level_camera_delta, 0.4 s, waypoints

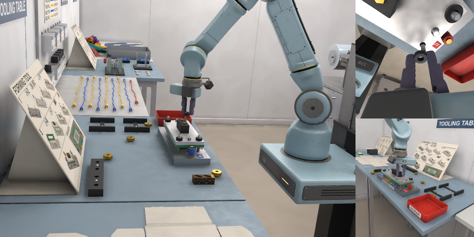R 68 377 1421, 0 100 0, -86 0 51, 18. Base. Camera 480, 2 27 96, 100 -7 0

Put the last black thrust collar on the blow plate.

R495505502500501500482 B500500500
